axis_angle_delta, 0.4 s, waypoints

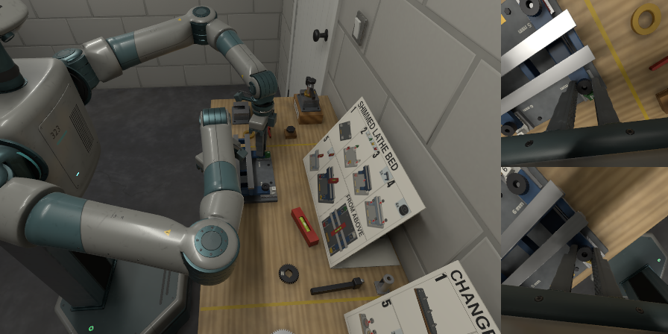R 494 -3 49, 0 0 -100, -77 -64 0, 25. L 632 165 49, 0 0 -100, 39 92 0, 25. Base. Camera 545 -615 769, 4 69 -72, 100 -7 0

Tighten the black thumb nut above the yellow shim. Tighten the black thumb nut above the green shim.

right position: 0.0 0.0 0.0; rotation: -0.01 0.01 -1.00 5.9; gripper: 0.0
left position: 0.0 0.0 0.0; rotation: 0.06 -0.01 -1.00 7.3; gripper: 0.0
base: 0.0 0.0 0.0
